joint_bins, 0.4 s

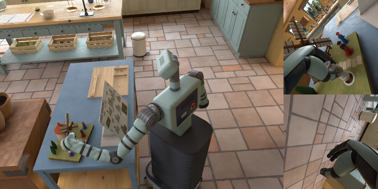R joints -9 15 21 57 -30 -38 21, 143 -597 529, -50 -61 -61, 86 -35 -36, 30, tips 13 18 105, 17 61 105, 4 60 106. L joints 11 51 38 80 110 -102 -18, 431 569 930, 17 -9 -98, -88 43 -20, 13, tips 13 -25 105, 18 -52 105, 3 -49 105. Torso joints 249. Base. Camera -537 829 2134, 53 -50 -68, -73 -68 -6

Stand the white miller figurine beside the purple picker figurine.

128 128 128 128 128 128 128 95 128 128 128 128 128 128 128 128 128 129 127 127 126 126 129 124 1 128 128 128 128 128 128 128 128 128 128 128 128 128
